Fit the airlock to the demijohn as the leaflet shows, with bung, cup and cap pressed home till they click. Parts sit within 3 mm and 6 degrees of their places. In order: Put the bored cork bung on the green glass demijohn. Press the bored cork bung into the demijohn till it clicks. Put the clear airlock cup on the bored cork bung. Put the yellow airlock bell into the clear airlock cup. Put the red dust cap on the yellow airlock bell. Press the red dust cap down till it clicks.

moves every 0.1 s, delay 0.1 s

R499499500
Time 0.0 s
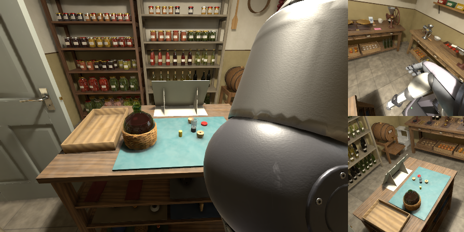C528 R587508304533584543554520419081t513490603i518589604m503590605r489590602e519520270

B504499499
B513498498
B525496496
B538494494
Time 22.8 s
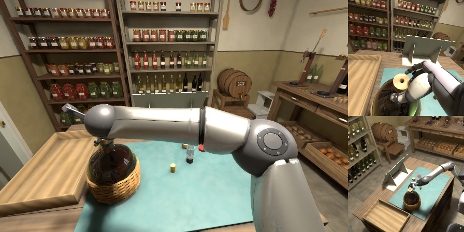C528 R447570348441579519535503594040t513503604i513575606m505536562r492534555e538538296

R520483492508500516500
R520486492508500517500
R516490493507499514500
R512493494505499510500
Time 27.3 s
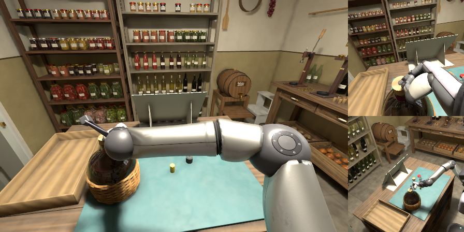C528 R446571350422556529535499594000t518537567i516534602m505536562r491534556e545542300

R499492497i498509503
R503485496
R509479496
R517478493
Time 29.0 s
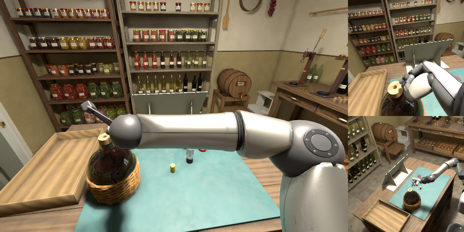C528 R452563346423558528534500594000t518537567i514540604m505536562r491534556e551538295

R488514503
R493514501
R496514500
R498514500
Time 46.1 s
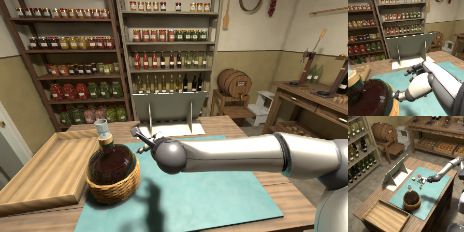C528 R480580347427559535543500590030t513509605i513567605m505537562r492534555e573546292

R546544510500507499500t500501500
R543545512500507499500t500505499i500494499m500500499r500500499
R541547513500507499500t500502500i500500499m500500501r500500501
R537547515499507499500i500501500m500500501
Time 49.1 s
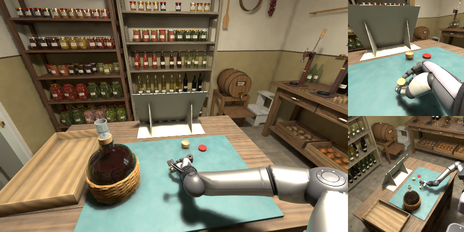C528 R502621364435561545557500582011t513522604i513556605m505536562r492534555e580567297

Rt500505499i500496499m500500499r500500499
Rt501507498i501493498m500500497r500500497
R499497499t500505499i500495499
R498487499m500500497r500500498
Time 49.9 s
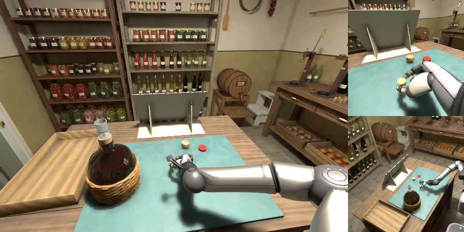C528 R501616364435561545557500582008t513525604i513554605m506537558r492534552e580563296

R470439490500495500500
R468439488500494500500r500501499e487472495
R468439487500494500500
R467439487500494500500
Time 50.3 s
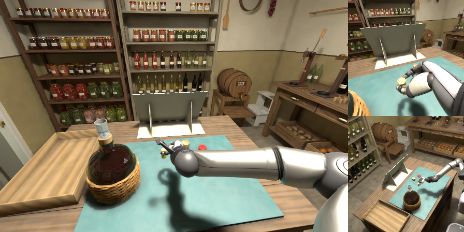C528 R492595361433561541553500585007t513525604i513554605m506537555r492534550e576553294

R467439486501494500500t501506499i501494499m500500499r500501499
R466440485501494500500
R465441484501494500500i501493498
R464442484500494500500t501507498r500500499
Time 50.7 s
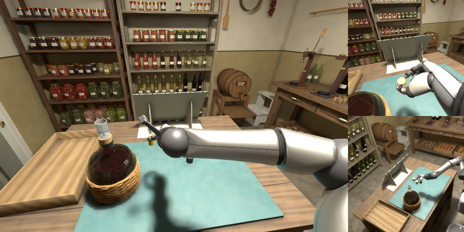C528 R481575356430561537547500588007t513526604i513554605m506537554r492536549e570544292

R462443484500494500500t501508498i501492498m500501499
R458446484500494500500t501510497i501491497r500501499
R454450484500494500500i501490497e464483499
R449460487500494500500t501511497i501489497m500500499r500500499
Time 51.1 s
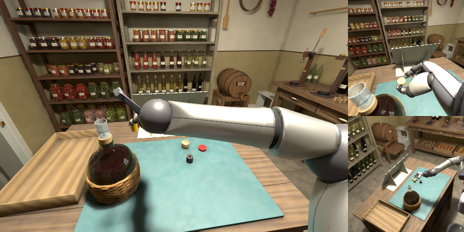C528 R469556351428561532541500591007t513526604i513553605m506538554r492536548e561536290

R447471491500495500500
R452484496500496500500
R462493499
R477499500t501509497i502491497
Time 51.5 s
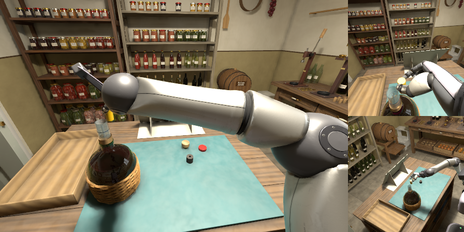C528 R452545348426562528535500594007t513526604i513553605m506538553r492536547e547532291

Rt501508498i502492498
Rt501507498i501493498
Rt501509497i501491497
Rt501510497
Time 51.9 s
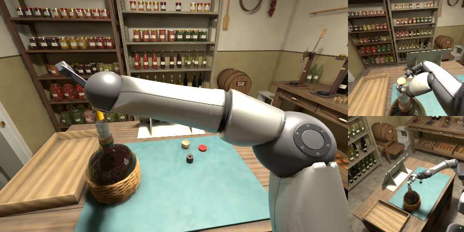C528 R447545348426562527534500594007t513526604i513553605m506538553r492536547e542532291

hold
R499502499t501511497i501490497
R499507498
R499512498
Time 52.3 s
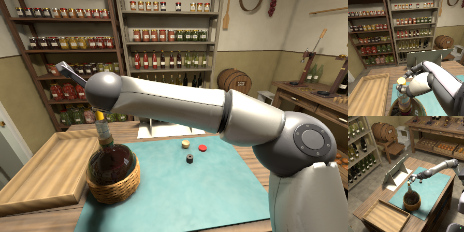C528 R447545348426561527534500594007t513526604i513553605m506538553r492536547e542532291

R499516498
R500516499
R500517499
R500513499
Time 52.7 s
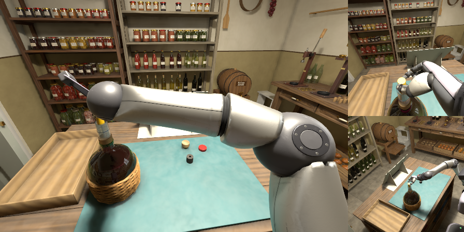C528 R447550348426561527534500594007t513526604i513553605m506538553r492536547e543533292

R499508499
hold
hold
hold
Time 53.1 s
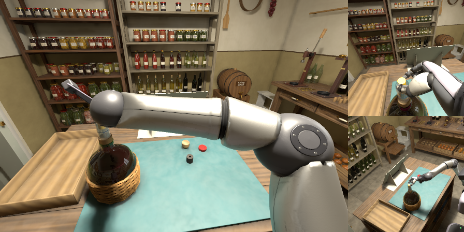C528 R447553348426561527534500594007t513526604i513553605m506538553r492536547e543533293

hold
Rt500505499i501495499
Rt500499500i500499500
Rt500499500i500501500
Rt500498500i500503500
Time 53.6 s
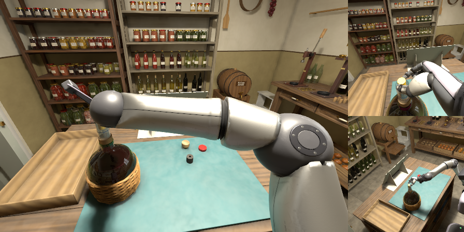C528 R446553348426561527534500594008t513525604i513554605m506538553r492536547e543533293

Rt500497500i500504500
Rt500497500
Rt500497500i500502500m500499503r500499503
Rt500497500i500502500m500499506r500498505
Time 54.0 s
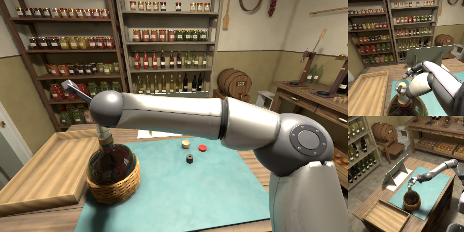C528 R446553348426561527534500594013t513522604i513558605m506538553r492536547e543533293

Rm500499507r500498505
Rr500499505
Rt500492500i500508500m499500504
Rt500484500i500516500
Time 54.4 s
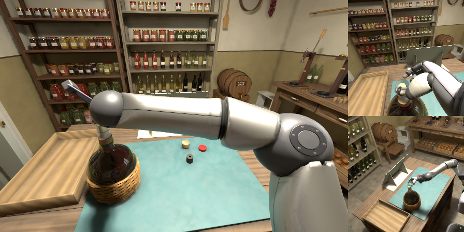C528 R446553348426561527534500594016t512519604i513559605m506536560r492534553e543533293

Rt500485500i500515500r500500501
Rt500490500m500500501r500500501
hold
hold
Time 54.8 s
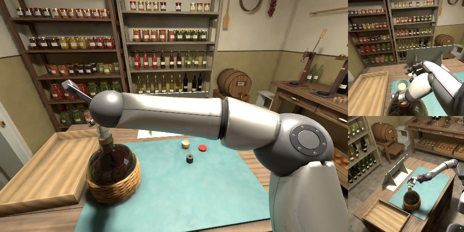C528 R446553348426561527534500594039t512504604i513575605m505536562r492534555e543533293

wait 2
R509490497
R520483496
R538485498500502500500
R552495502500505500500
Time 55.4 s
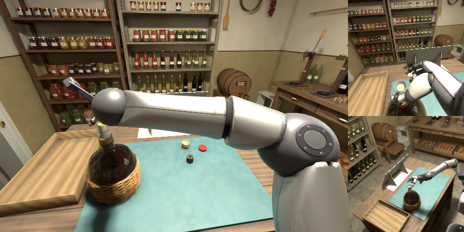C528 R449551348426561527534500594041t512503604i513576605m505536562r492534555e546533292

R560508507500507500500
R563517511500509500500
R562524513500510500500
R561528515500511500500
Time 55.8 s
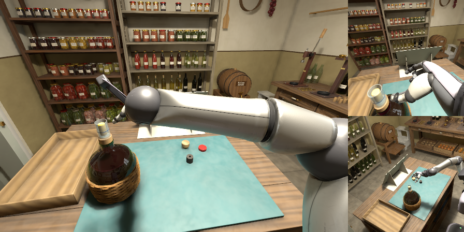C528 R465551349427561531539500592041t512503604i513576605m505536562r492534555e560534289

R558531516500511500500
R557533517500510500500e538524495
R555535518500510499500e535526496
R554537519500510499500
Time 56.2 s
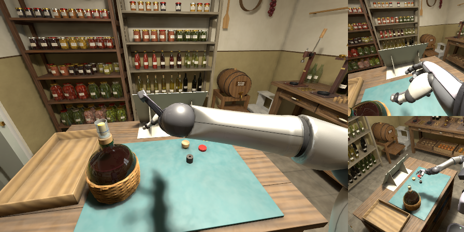C528 R487562355432561541551500586041t512503604i513576605m505536562r492534555e574540287

R553539520500511499500
R551540521500511500500
R549540521500511500500
R548541523500510500500
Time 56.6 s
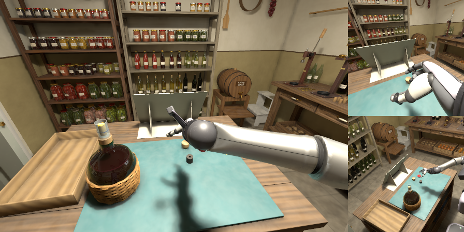C528 R506574362437561549561500579041t512503604i513576605m505536562r492534555e584549285

R547542524500510500500
R546544525500510500500
R545545526500511500500
R543546527500511500500
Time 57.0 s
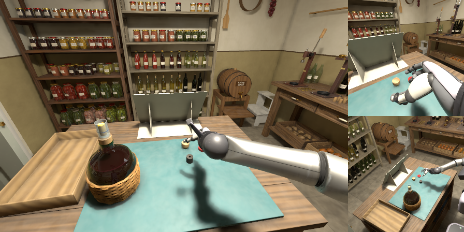C528 R520587370442561555569500573041t512503604i513576605m505536562r492534555e590557284

R541547528500511500500
R539547529500511499500
R535546530500510499500e494518513
R530544530500509499500
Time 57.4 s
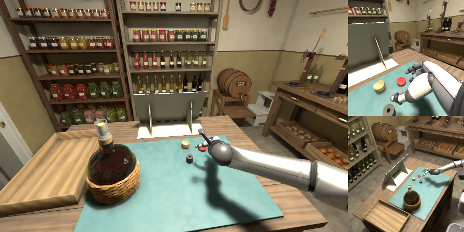C528 R536604380450561562578500562041t512503604i513576605m505536562r492534555e591563286

R522537526
R514528521
R506516513
R502507506501501500500
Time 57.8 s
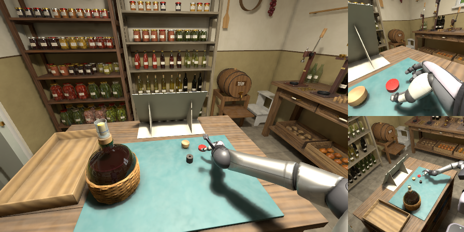C528 R545617390455561565583500556041t512503604i513576605m505536562r492534555e587568291

hold
hold
hold
hold
